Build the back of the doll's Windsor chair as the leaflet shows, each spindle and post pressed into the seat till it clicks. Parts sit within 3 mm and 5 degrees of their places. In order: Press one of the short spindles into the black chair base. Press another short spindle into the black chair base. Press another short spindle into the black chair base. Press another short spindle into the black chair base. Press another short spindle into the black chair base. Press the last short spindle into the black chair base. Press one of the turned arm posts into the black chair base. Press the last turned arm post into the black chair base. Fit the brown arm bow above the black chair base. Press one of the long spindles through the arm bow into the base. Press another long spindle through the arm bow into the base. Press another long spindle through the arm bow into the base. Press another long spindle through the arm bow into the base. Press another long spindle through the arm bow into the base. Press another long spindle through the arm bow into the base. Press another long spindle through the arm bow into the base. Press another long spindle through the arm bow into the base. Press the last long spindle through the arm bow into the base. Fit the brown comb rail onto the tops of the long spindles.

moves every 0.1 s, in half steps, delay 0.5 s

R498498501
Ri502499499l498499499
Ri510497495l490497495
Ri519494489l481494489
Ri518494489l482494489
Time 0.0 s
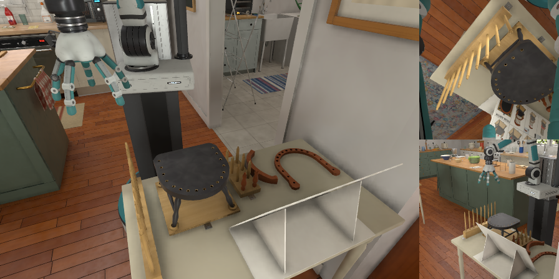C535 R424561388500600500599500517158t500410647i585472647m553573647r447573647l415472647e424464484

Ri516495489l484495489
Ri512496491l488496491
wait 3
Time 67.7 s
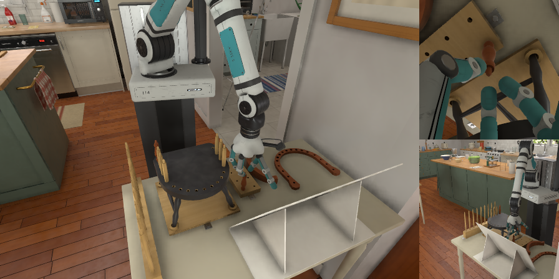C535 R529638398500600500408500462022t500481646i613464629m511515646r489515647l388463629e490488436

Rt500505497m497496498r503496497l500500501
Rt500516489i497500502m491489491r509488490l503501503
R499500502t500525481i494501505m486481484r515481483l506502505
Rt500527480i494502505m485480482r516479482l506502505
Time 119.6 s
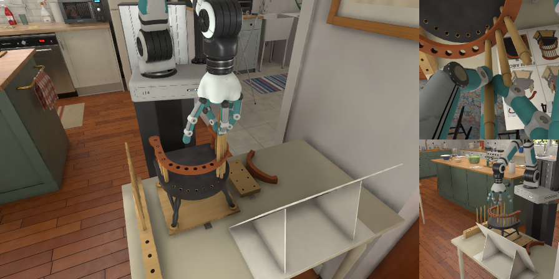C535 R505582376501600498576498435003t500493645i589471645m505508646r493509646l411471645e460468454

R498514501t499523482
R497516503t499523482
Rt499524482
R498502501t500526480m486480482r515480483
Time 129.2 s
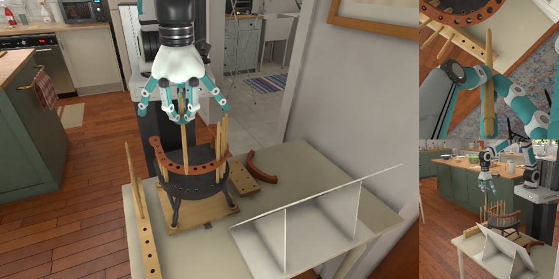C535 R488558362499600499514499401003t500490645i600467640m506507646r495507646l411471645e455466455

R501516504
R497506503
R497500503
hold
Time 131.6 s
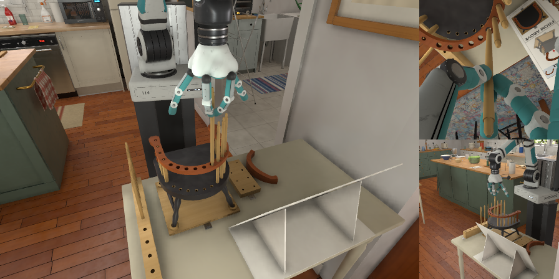C535 R500564372500600498535499406003t500490645i600467640m506507646r494507646l411471645e457466458

R498552501
R498550501
R498542501
R497532503
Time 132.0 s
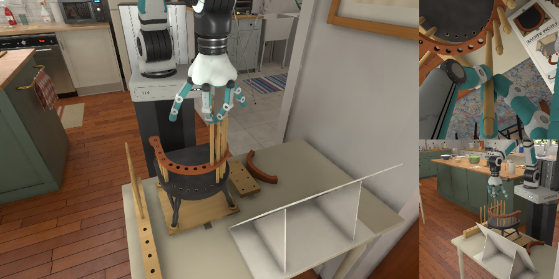C535 R500570372500600499535499406003t500490645i600467640m506507646r494507646l411471645e458467455

R497524503
R498522501
R498520501
R498516501
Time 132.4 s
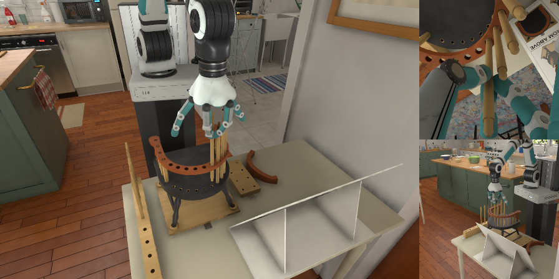C535 R500581372500600499535499406003t500490645i600467640m506507646r494507646l411471645e460468452

R497514503
R497516503
R498508501
R498494501t500526480m486481483r515480482
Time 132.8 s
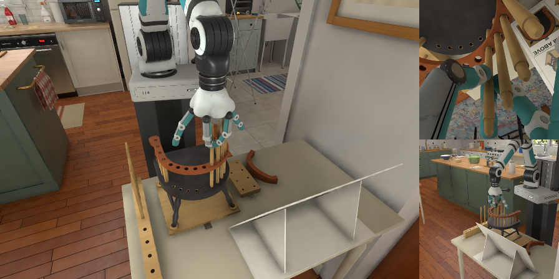C535 R500588372500600499535499406003t500490645i600467640m506507646r494507646l411471645e461470449

R498488501
hold
hold
R499492502t500520486m489485488r512484487
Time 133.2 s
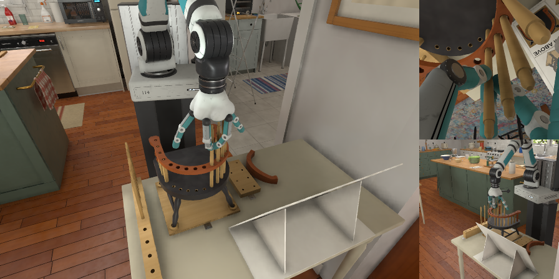C535 R500588372500600498535498406003t500490645i600467640m506507645r494507646l411471645e461470448

R499496502500500500500t500507496m496495496r504494496
Rt500499500m500501500r500501500
hold
Rt500500499m500500499r500500499
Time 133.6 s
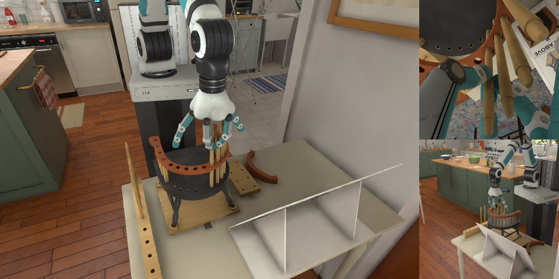C535 R500588372500600499535499406003t500490645i600467640m506507646r494507646l411471645e461470449

Rt500500499m500500499r500500499
Rt500498499m502502499r499502499
Rt500495499i504499497m503504500r497505499l492497496
Rt500494500i507498495m503504501r497505500l487496492
R496496501t500497501m502504501l485495491
R496478501i506498495l487496491
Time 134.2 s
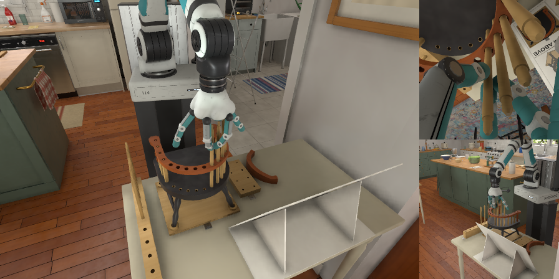C535 R500588372500600499535499406008t500487646i600467640m507509646r493509647l411471645e461470449

R498456501502500499500l489496491
R497430503l495498495
R497410503502502501500i504499497l493498494
R493400502500508500500
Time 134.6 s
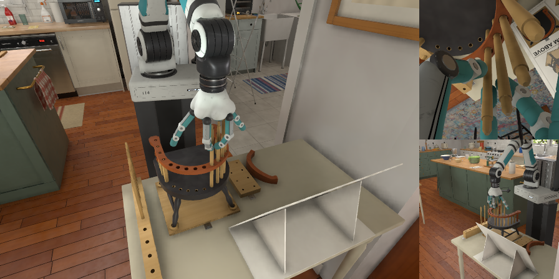C535 R500588372500600499535499406018t500482646i605466636m510513646r490514646l400467639e461470449

R485406502500518500500i504499496
R462434504500526500500i504499496l497499497
R439468503500532500500i503499497
R424508503502530501500
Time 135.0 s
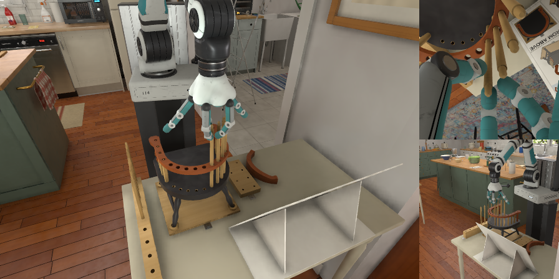C535 R500573372500600500534500406019t500483646i608465634m510514646r489514646l392465634e458467454

R415540505502526501500
R415556499500524500500
R417558493500522500500
R418558487499522502500
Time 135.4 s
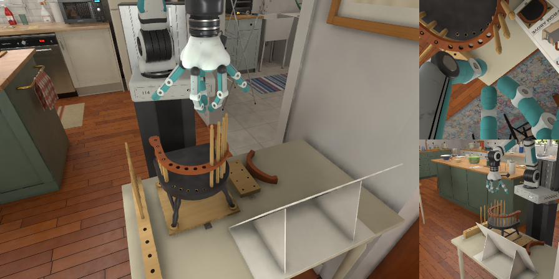C535 R493559372500600499516499401019t500483646i612464630m510514646r489514646l388464630e453465461

R421558479499522502500
R423558472499522502500
R426560468499522502500
R434562469498522499500
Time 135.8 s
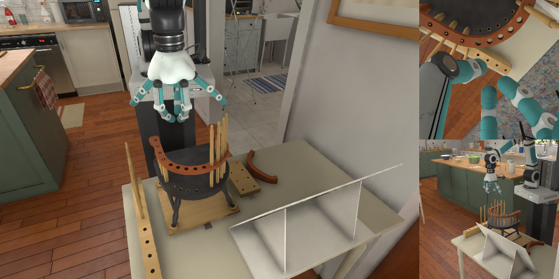C535 R474570371501600500497500400019t500483646i613464629m510514646r489514646l389464631e450465461

R442562471498522499500
R456558479499520502500
R472550490499516502500
R485538496498510501500
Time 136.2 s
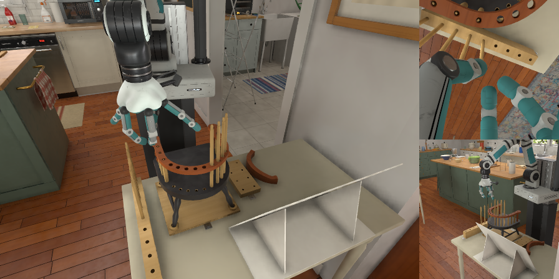C535 R458583365500600501480501402019t500483646i613464629m510514646r489514646l389464631e448467451

R492526500498506499500
R498512501
hold
hold
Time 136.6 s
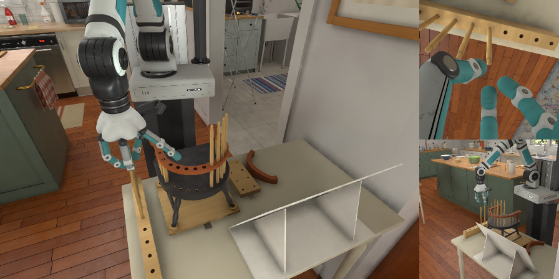C535 R448597360500600501466501406019t500483646i613464629m510514646r489514646l389464631e446472440

hold
R499518502
R500538500
R500550500
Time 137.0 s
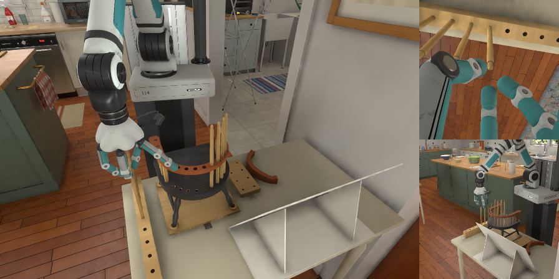C535 R447600360500600500463500407019t500483646i613464629m510514646r489514646l389464631e446473438

R498554501
R498556501
R499552502t500501500m500499500r501499500
R499540502t500504500m498497500r503496500
R499526502t500504500
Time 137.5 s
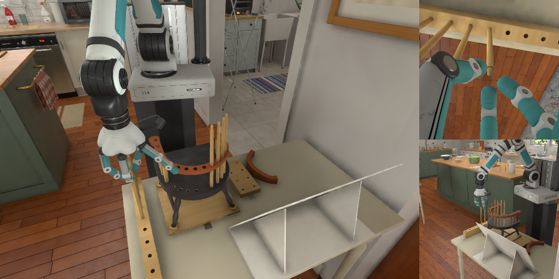C535 R447605359500600500463500407019t500483646i613464629m510514646r489514646l389464631e446474435

R498512501t500504500m497496500r503496500
Rt500504500m497496500r503496500
Rt500504500m497496500r503496500
Rt500504500m497496500r503496500
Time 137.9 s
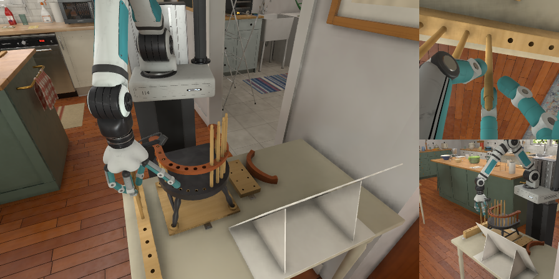C535 R447618359500600500463501407018t500483646i613464629m510514646r490514647l389464631e446480427

R499500502t500501500m499499500r501499499
Rt500511493i498500502m494492493r507491493l500500499
R499496502t500521485i494502505m488484486r512483486l502501502
R498476501t500528478m484479481r516478481l505502504
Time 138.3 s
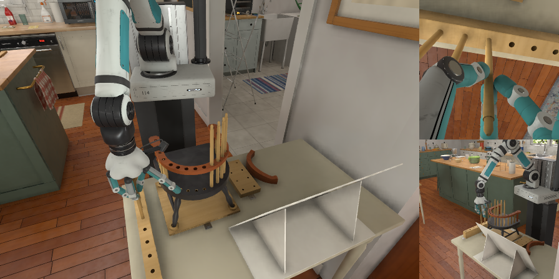C535 R447621359500600500463500407008t500488647i613464629m507510647r493510647l389464631e446481426

R498452501t500526479i494502505m485480482l506502505
R499424504i494502505l506502505
R499402502t500525480i494502505l506502505
R502392501500494500500i494502504l504501503
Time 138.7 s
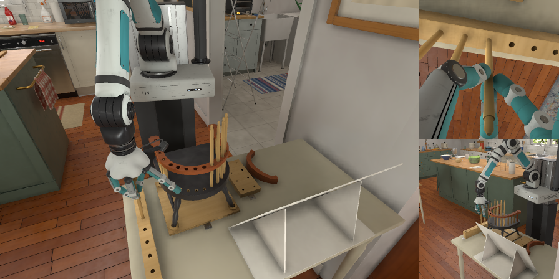C535 R447621359500600500463500407004t500490646i611464631m506508646r494508647l391465633e446481426

R504392501500486500500i494502504
R508392500502484501500i494502504
R517394499502482501500i493502504r515479481
R530400498500482500500
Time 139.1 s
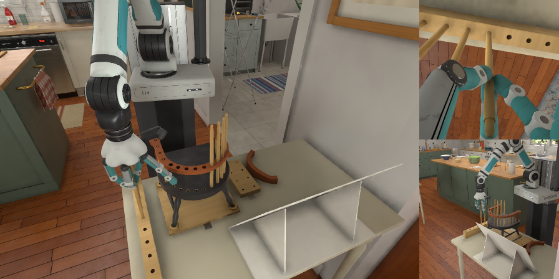C535 R447605359500600500463500407003t500491645i603467637m506508646r495508646l397467638e446474435

R547408497500482500500
R570426497500482500500t500525481i497501501l501500500
R586446498500482500500i497501501
R594458506500484500500i497501501
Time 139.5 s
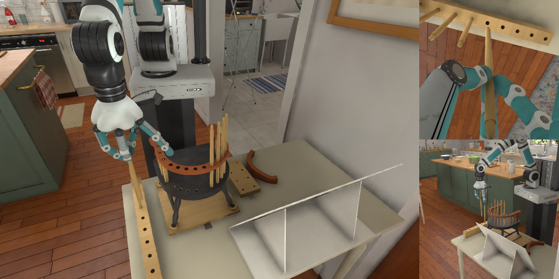C535 R450581359500600500475500403003t500491645i596469642m506508646r494508646l400467640e447468448

R595460517501484498500l504501502
R591462530501484498500l506502503
R585466539500484500500
R572478539500484500500m486479482r514478481l505502503
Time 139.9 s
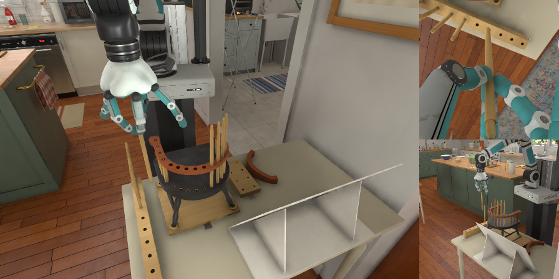C535 R465565358499600499489499401003t500491645i591470644m506508646r495508646l401468640e450467453

R557490533501488498500l505502503
R535504523501490498500
R515514513500492500500
R504512507
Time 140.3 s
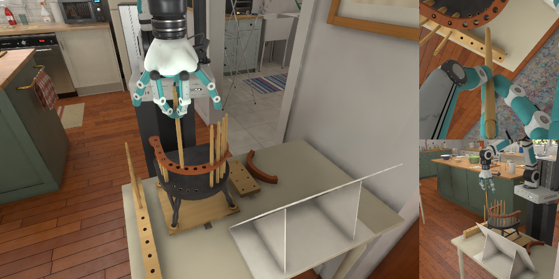C535 R483558363499600499499499400003t500491645i590471645m506508646r495508646l405469642e453466456

hold
hold
hold
hold
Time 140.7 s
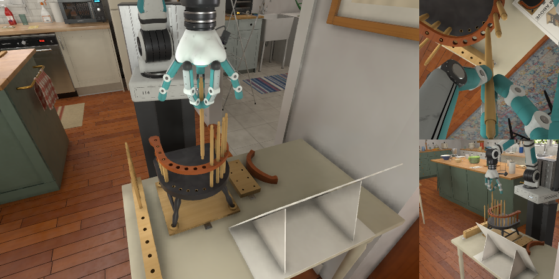C535 R494557369499600499509499400003t500491645i590471645m506508646r495508646l410471645e455466459

hold
R496498501
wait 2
R498498501
hold
R498500501498500499500
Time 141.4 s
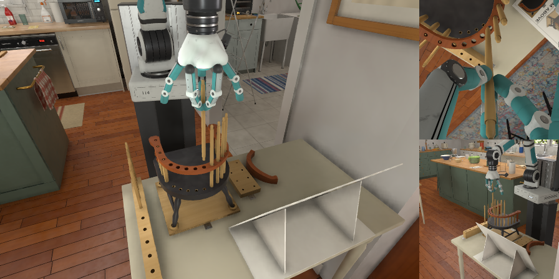C535 R495558369499600499509499400003t500491645i590471645m506508646r495508646l411471645e455466459

R498508501496500499500
R498516501494500498500
R498520501
R498520501498500499500
R498512501
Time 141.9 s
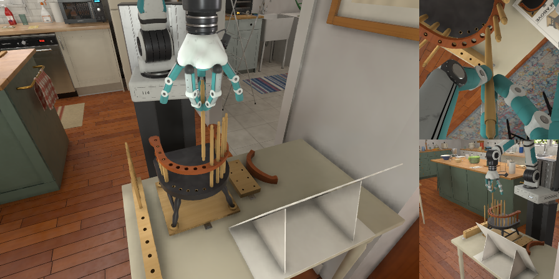C535 R495558369499600499509499400003t500491645i590471645m506508646r495508646l411471645e455466459

hold
hold
R497504503
R499512504
